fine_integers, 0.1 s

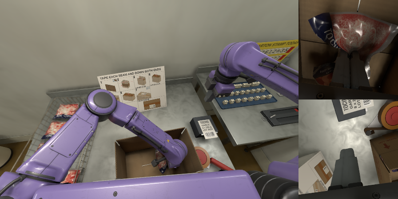R 402 -288 327, 0 0 -100, -100 0 0, 0. L 214 -118 34, 0 -1 -100, 99 13 0, 5. Base. Head -4 54. Camera 122 -5 733, 59 -4 -81, -7 -100 0
40168,-28797,32715,22220,-22180,-26,0,21409,-11842,3394,20735,23530,-75,544,0,0,0,-686,9440

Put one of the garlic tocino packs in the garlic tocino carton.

40237,-28825,32693,22219,-22184,-59,0,21603,-11628,2780,20835,23523,34,3633,0,0,1,-681,9435
